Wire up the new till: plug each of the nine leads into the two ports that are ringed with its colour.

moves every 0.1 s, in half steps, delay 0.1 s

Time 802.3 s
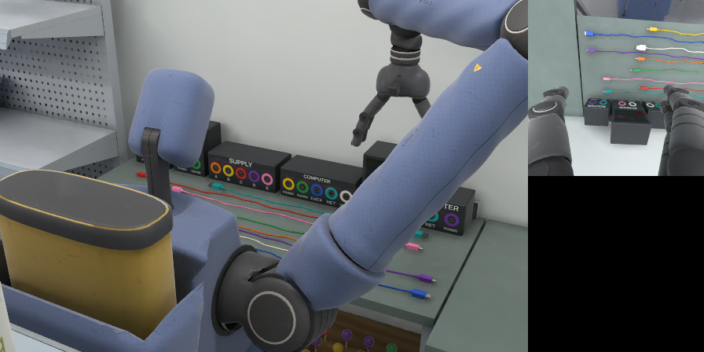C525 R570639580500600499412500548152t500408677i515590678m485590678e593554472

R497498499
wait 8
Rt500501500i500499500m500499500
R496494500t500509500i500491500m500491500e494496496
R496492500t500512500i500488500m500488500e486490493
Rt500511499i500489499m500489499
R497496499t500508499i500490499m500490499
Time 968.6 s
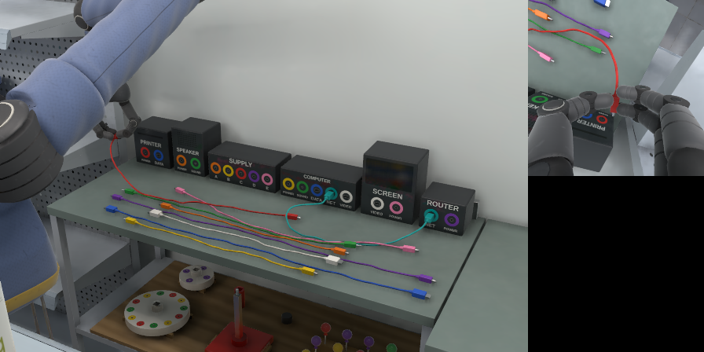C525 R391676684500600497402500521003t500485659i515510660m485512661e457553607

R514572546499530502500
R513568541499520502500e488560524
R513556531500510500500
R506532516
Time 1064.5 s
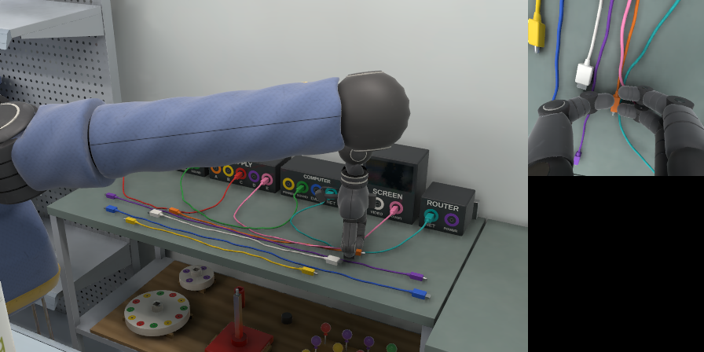C525 R546707579500600500523500597004t500486658i515513658m485513660e535582478

R497500498
R497498498
R497490498
R497480498t500523483m500478487e499492502
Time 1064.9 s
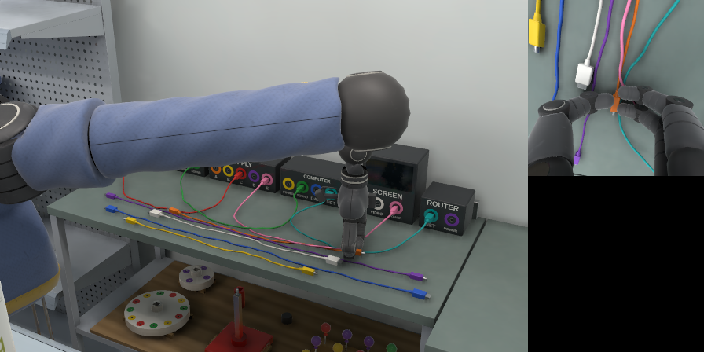C525 R546707579500600500523500597003t500486658i515511658m485513661e535582478

R496470499t500522484i500490495m500476485e498486503
R497464500t500521485i500493497m500473483
R497464500
R497466500
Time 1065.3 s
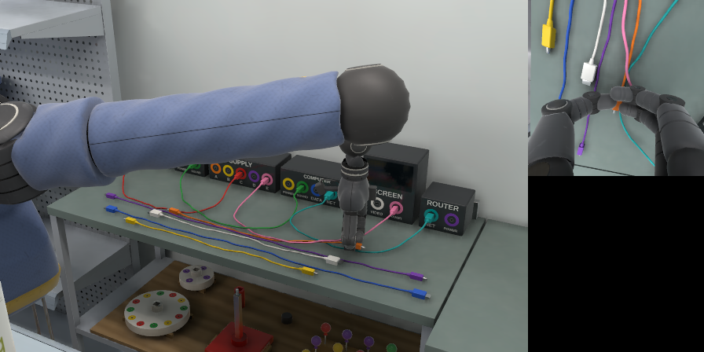C525 R546701579500600500523500597000t500490657i515501654m485516664e534579477

R496478499t500521485i500492496m500472483
hold
hold
Rt500521484i500491495m500470482
R497498505
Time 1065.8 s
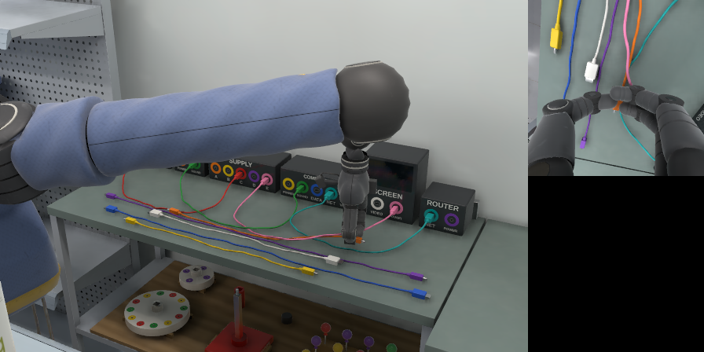C525 R546698579500600500522500597000t500491658i515501655m485516664e534578477

R496502527
R495506553
R493508566
R493510566e501500572
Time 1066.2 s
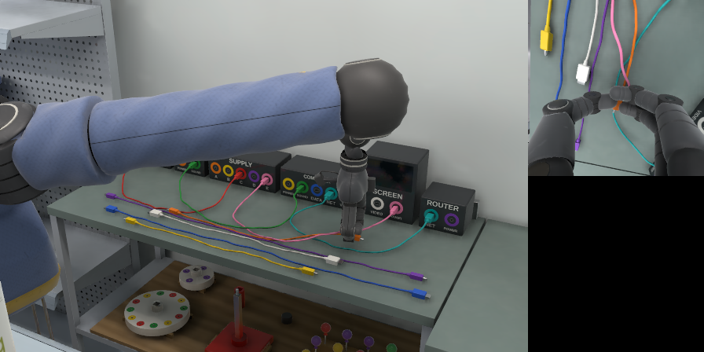C525 R546699585500600500522500597000t500490658i515500655m485516665e534578483

R494514557
R494520544
R496526524
R496526509
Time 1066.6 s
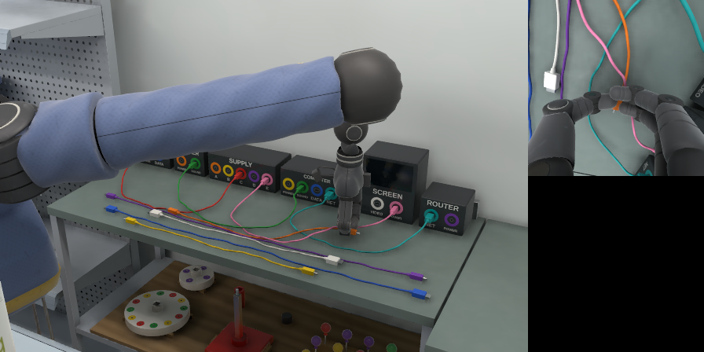C525 R545703597500600500523500597000t500490658i515500655m485516665e534578495

R497518500
hold
hold
Rt500522484m500474484
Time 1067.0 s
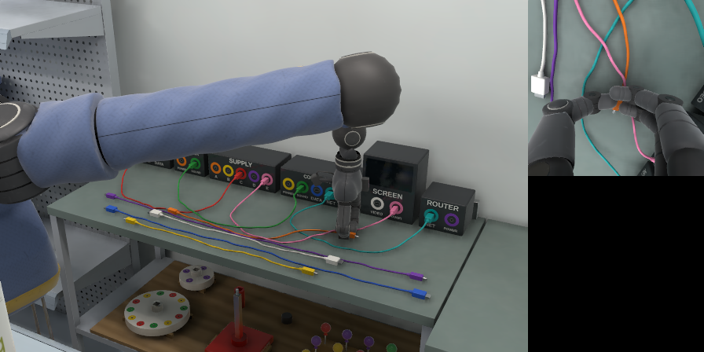C525 R545706598500600500523500597000t500490658i515500655m485516664e535580497

Rt500514489i500499498m500478486
Rt500499497i500512503m500493493
Rt500488501i500518505m500504496
Rt500487501i500519505m500507497
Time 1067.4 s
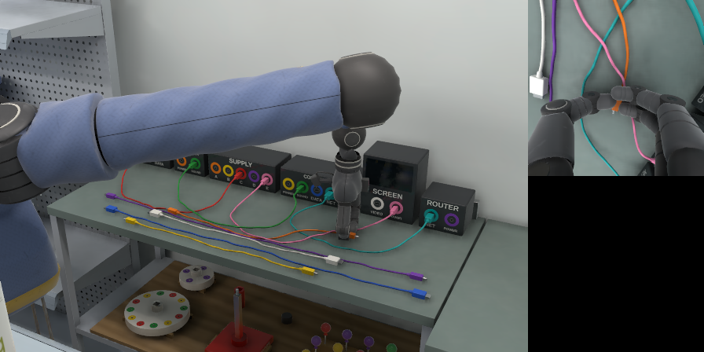C525 R545706598500600500523500597000t500488657i515506656m485515661e535580497

Rt500488502i500514504m500509500
Rt500495500i500512504m500505500
Rt500499500i500510504m500501500
Rt500501500i500505501
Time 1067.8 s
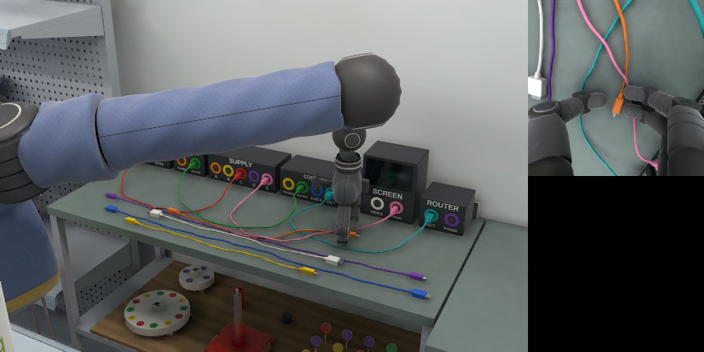C525 R545707598500600500522500597024t500476659i515522660m485522660e535581497

Ri500503501
hold
Ri500500501
hold
Ri500499500
R498498499
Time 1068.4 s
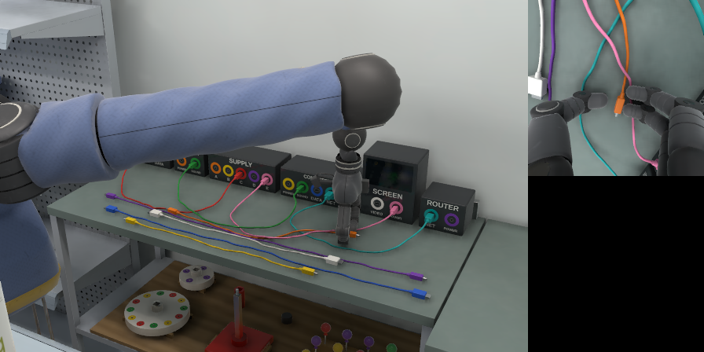C525 R545707598500600500522500597024t500476659i515524661m485522660e535581497

R498500499i500499500
Ri500499500
R497500500i500499500
Ri500498500
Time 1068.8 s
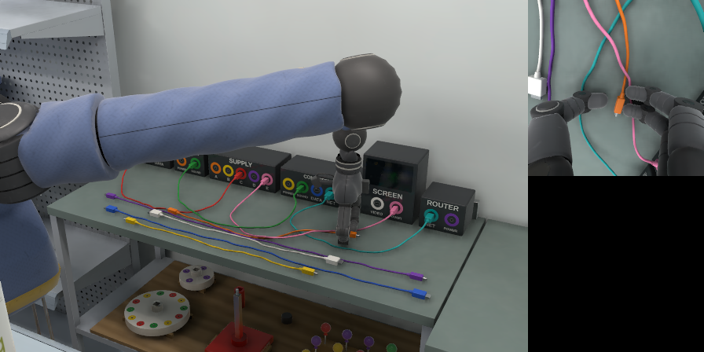C525 R545707598500600500522500597024t500476659i515523660m485522660e535581497

hold
hold
R497486498
R497476498
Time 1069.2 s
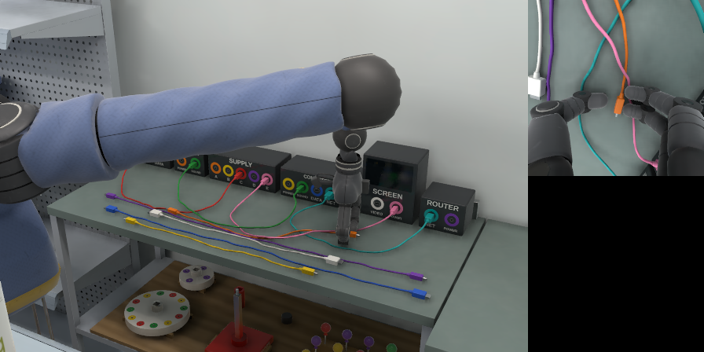C525 R545707598500600500523500597023t500476659i515522660m485522660e535581497

R497478500
hold
hold
hold
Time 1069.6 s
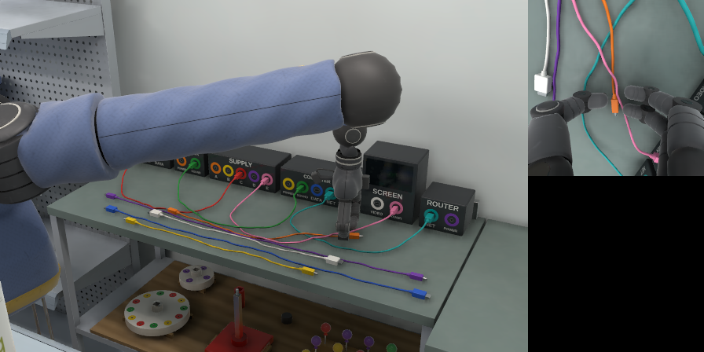C525 R545704598500600500522500597023t500476659i515521660m485522660e535579496

hold
hold
R498476499
R500454500498502499500e497480498
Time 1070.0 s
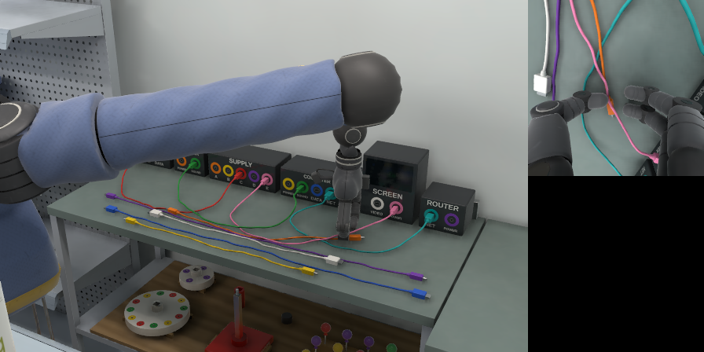C525 R545704598500600500522500597023t500476659i515521660m485522660e535580497

R504446501500504500500e496474499
R508456503500508500500
R513490502500512500500
R517520504500514500500
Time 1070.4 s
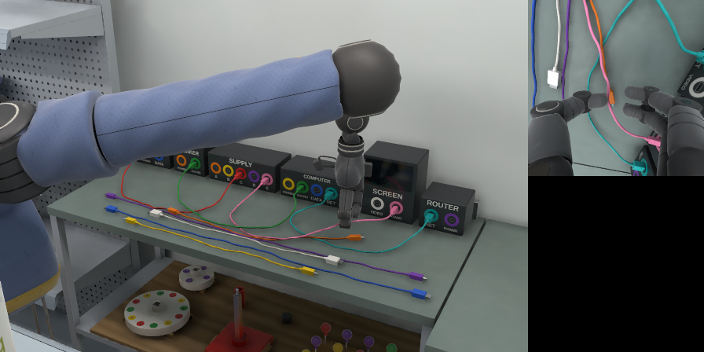C525 R546695598500600500526500597023t500476659i515521660m485522660e534575495

R510524502
hold
hold
hold
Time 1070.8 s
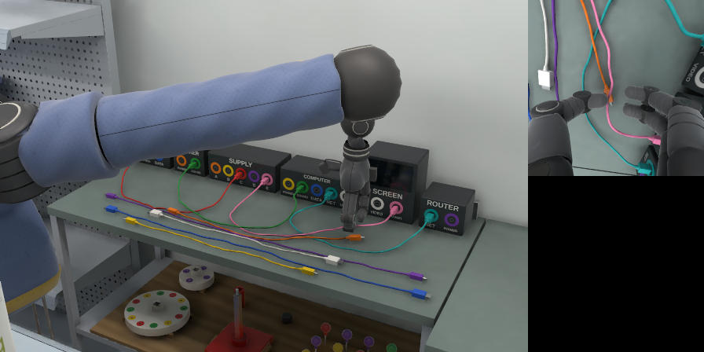C525 R549699599500600500531500595023t500476659i515521660m485522660e534577497

hold
hold
R485504494498486499500
R472510488498474499500
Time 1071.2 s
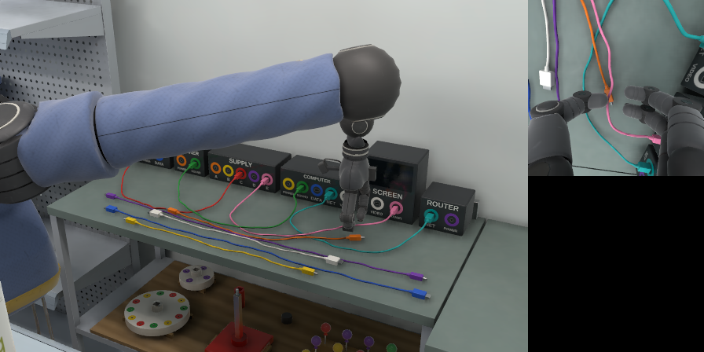C525 R549699599500600500531500595023t500476659i515521660m485522660e534577497

R465514483500468500500
R467514484500468500500
R473518486500474500500e501504496
R481522492500482500500
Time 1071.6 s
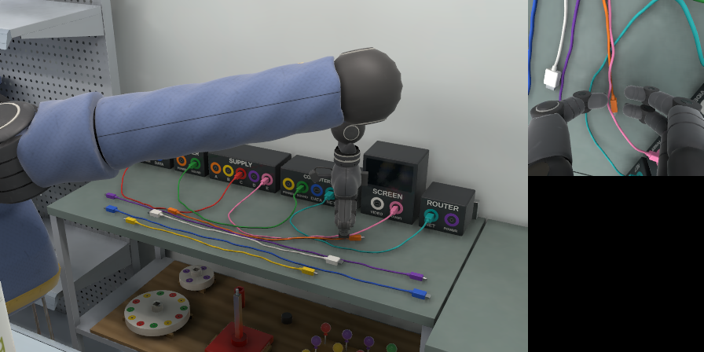C525 R543702596500600500511500599023t500476659i515521660m485522660e534578494

R492522497
R504520498
R517508500500500500500
R527500499
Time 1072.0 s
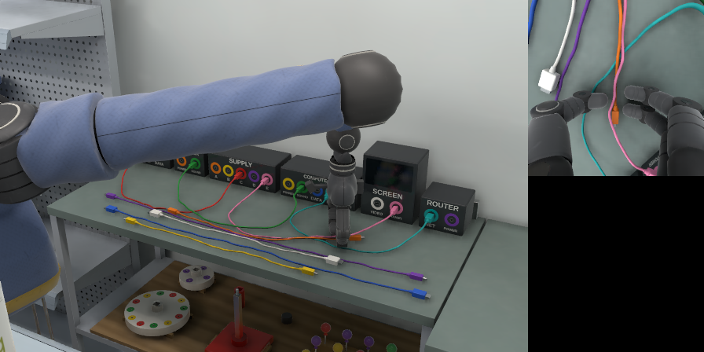C525 R542707595500600500503500600023t500476659i515521660m485522660e535579495

R526496498
R518496498
hold
R502496501
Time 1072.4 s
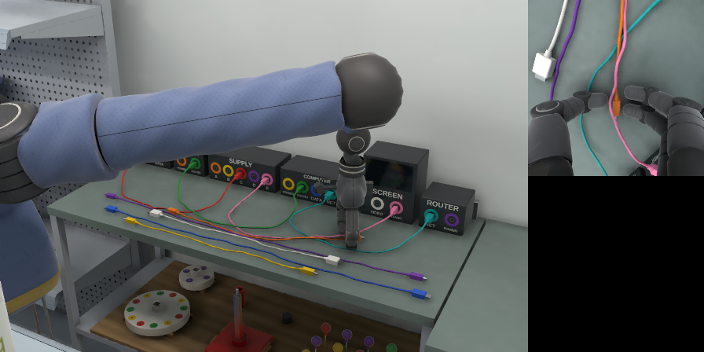C525 R547708594500600500503500600023t500476659i515521660m485522660e535580495

hold
hold
Rt500504500i500496500m500496500
Rt500505500i500495500m500495500
Ri500495500
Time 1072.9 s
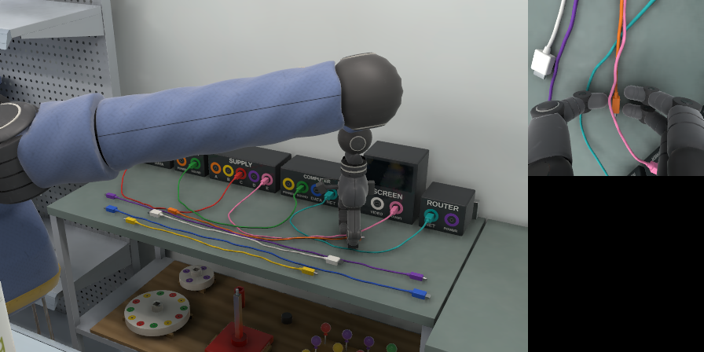C525 R547707595500600500503500600021t500477659i515521660m485521660e535580495

Rt500504500i500495500m500495500
Rt500503500i500495500m500495500
Rt500504500i500495500
Rt500499500i500495500m500501500
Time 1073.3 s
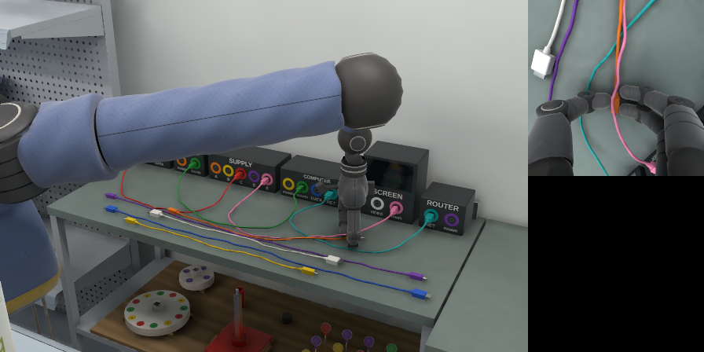C525 R547707595500600500503500600009t500483659i515514660m485515660e535580495

Ri500495500m500501500
Rt500500499i500499499m500499500
Rt500509495i500495496m500492497
Rt500515491i500491493m500488494
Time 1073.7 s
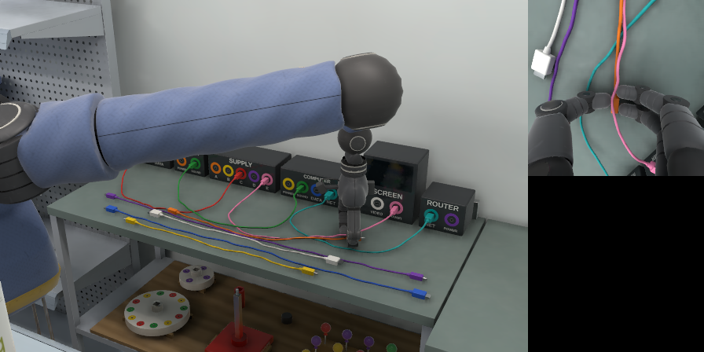C525 R547707595500600500503500600008t500482659i515510660m485515660e535580495

Rt500516491i500489493m500487493
Rt500516490i500488493m500487493
Rt500517490i500487493m500486493
Rt500517489
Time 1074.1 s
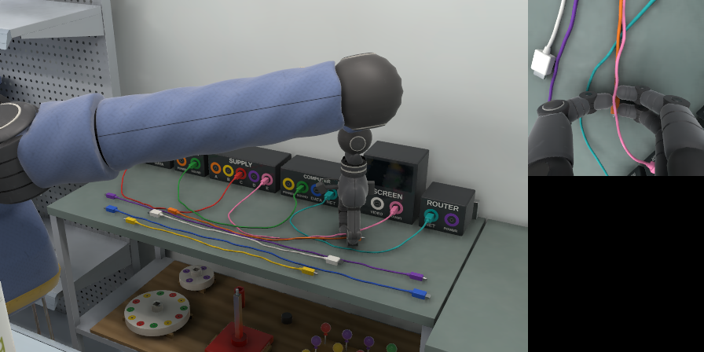C525 R547708595500600500503500600003t500485658i515509659m485513659e535580495

Rt500518489i500486493m500485492
Rt500518488i500485492
Rt500519488m500484492
Rt500519487m500483491
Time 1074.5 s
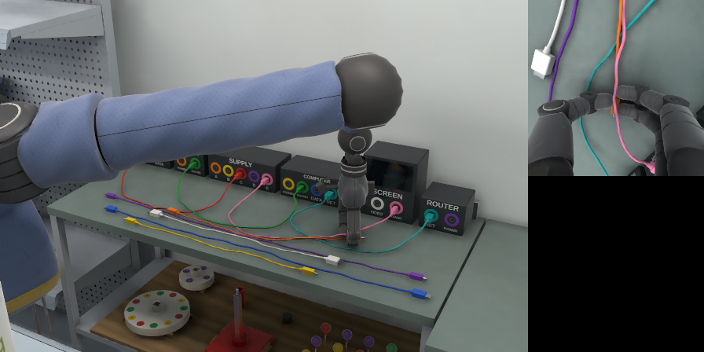C525 R547707595500600500503500600003t500485658i515509659m485513660e535580495

R498494499t500520487i500484491
R496492499
R488484499t500521486i500483490m500482490
R481478499
R477470501
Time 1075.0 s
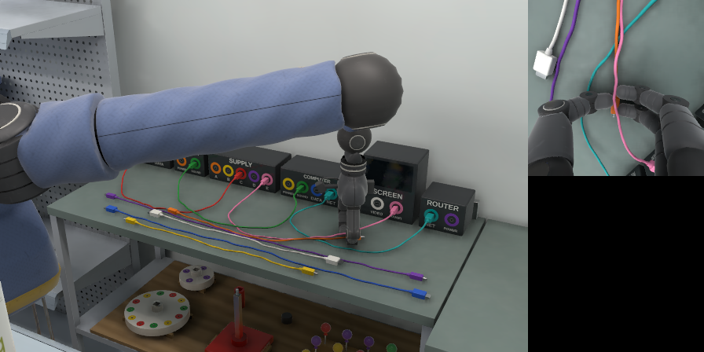C525 R547706595500600500503500600003t500485659i515509660m485513660e535579494

R476464500t500522485i500482489m500481489
R482464502t500523484e497484500
R488468499m500480489e497484500
R493478500i500481488m500480488
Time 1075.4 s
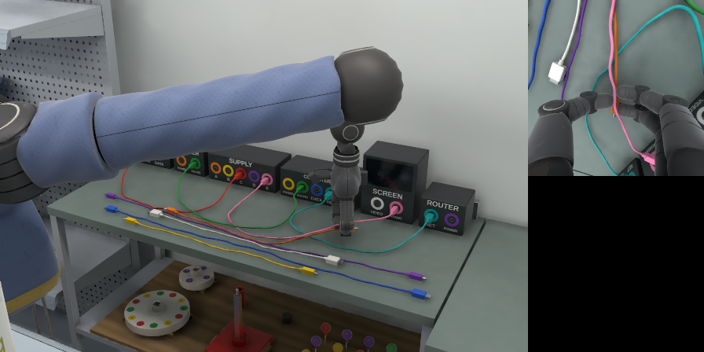C525 R543700595501600500503500600003t500486659i515509660m485513660e534576493

hold
hold
hold
hold
hold
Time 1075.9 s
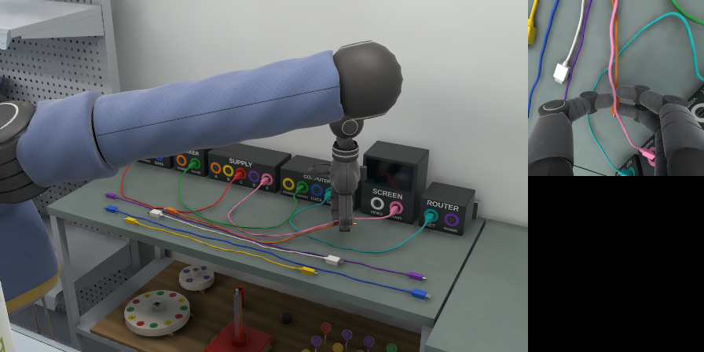C525 R542698595500600500503500600003t500486659i515509660m485513660e534575493

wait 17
R495498504
R483502520
R470506540
R463508552
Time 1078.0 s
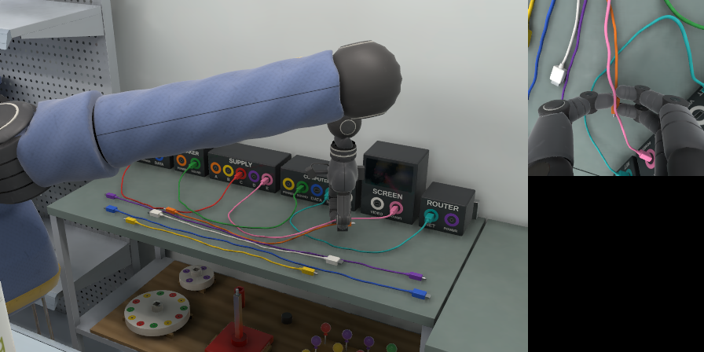C525 R541699597500600500503500600003t500486659i515509660m485513660e534575495

R463508552
R469516541e497508547
R475522532
R486526517
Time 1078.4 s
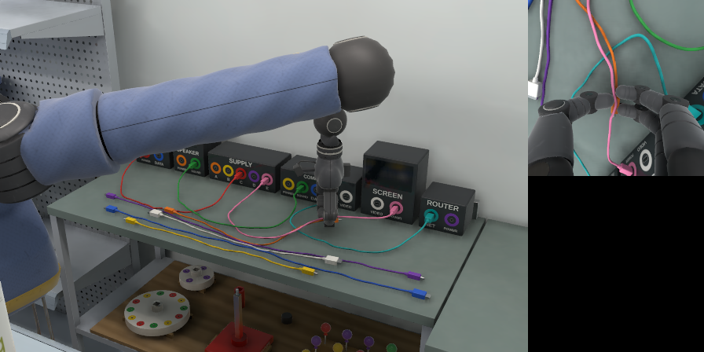C525 R534702607500600499503501600003t500486659i515509660m485513660e533576505

R494526505
R497516500
hold
hold
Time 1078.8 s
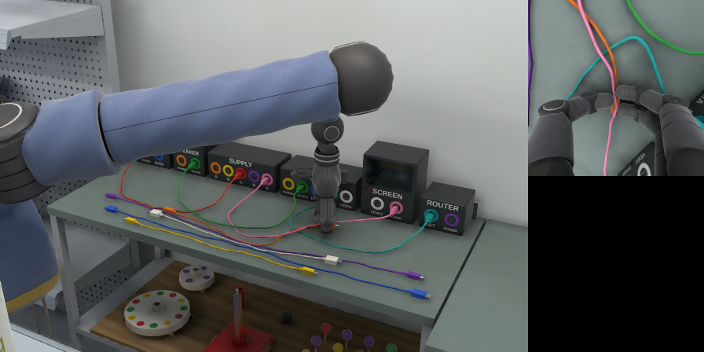C525 R533707609500600500503500600003t500486659i515509660m485513660e533579509

hold
hold
Rt500516488i500488492m500486492
Rt500502496i500502498m500499497
Rt500492500i500512500m500508500
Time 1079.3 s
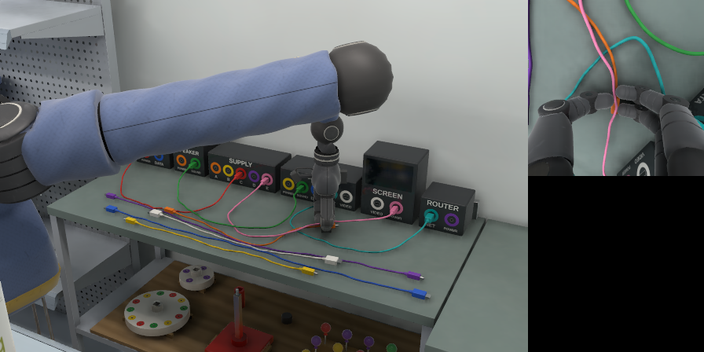C525 R533707609500600500503500600003t500485659i515509660m485513660e533579509

Rt500491501i500513501m500509501
Rt500490502i500513502m500509501
Rt500496500i500509501m500504500
Rt500500499i500506501m500501500
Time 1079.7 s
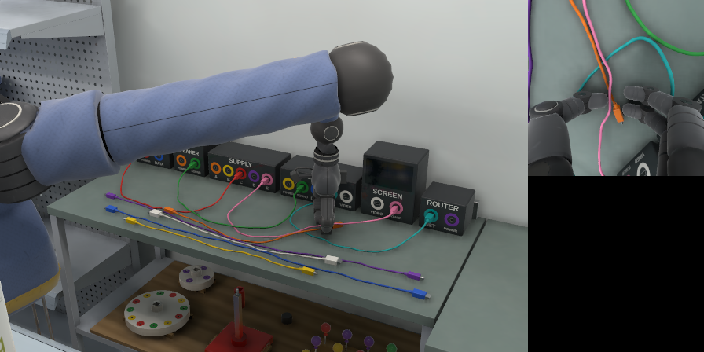C525 R533707609500600500502500600024t500476659i515522660m485522660e533579509

Rt500501500m500499500
hold
Ri500501500
R498498499
Ri500499500
R497500500
Ri500499500
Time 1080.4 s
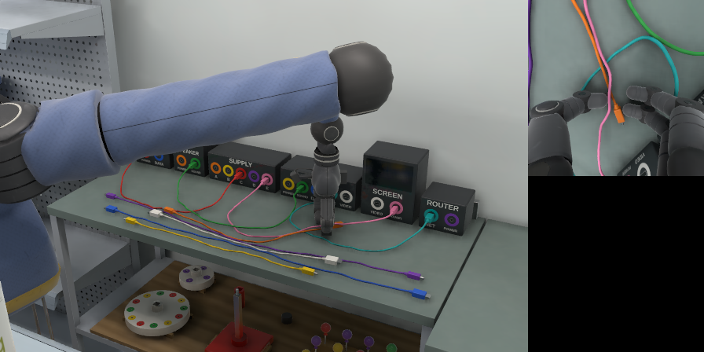C525 R533707609500600500502500600024t500476659i515525660m485522660e533579508

hold
Ri500499500
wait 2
Rt500491500i500510500m500509500
Rt500486503i500522507m500517507
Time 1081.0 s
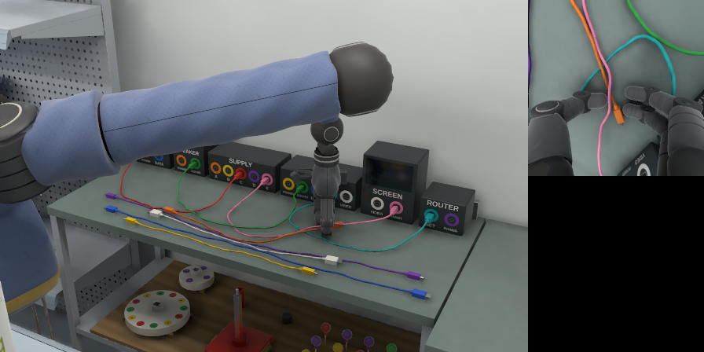C525 R533707609500600500502500600023t500476659i515522660m485522660e533579509

Rt500483512i500532518m500522517
Rt500477517i500532517m500520515
Rt500479513i500531513m500520512
Rt500482507i500532507m500522507
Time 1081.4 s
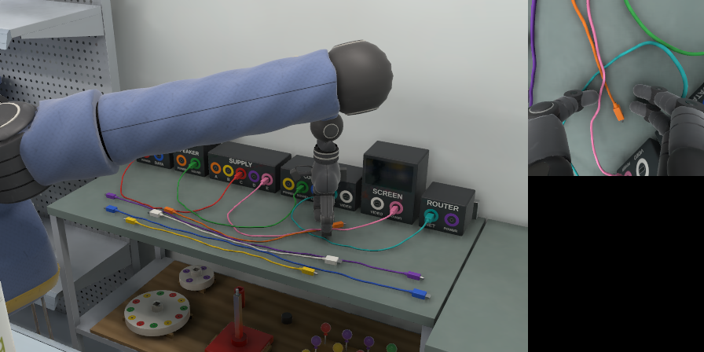C525 R533704609501600501502499600058t500459670i515540673m485538673e533578507

Rt500485504i500526504m500517505
Rt500487501m500512502
Rt500482501i500508500m500503500
Rt500509500i500481497m500479497
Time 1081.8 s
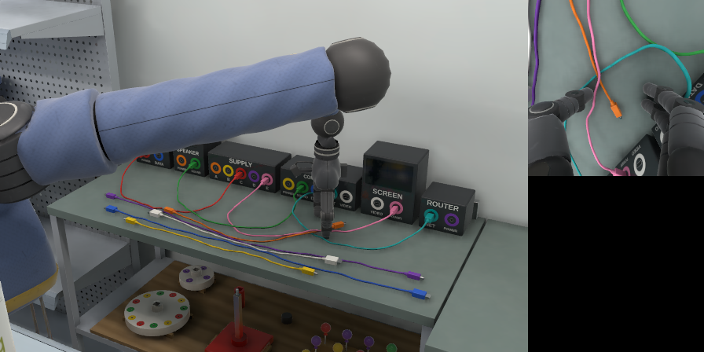C525 R533703609500600502502498600085t500449676i515556680m485558680e533578507

Rt500525497i500466493m500463493
R497532493m500466494
Rt500527496i500479485m500478488
Rt500515499i500496488m500496491
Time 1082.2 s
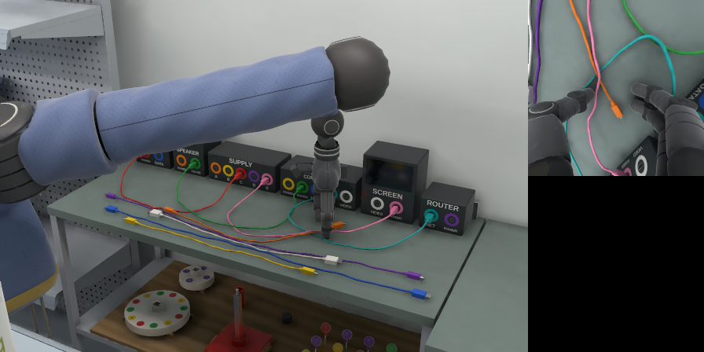C525 R533704609500600498503502600052t500455674i515529675m485530675e533577509

Rt500490503i500521504m500522505
Rt500479504i500531513m500527509
Rt500478503i500525511m500521507
Rt500478503i500519506m500518505
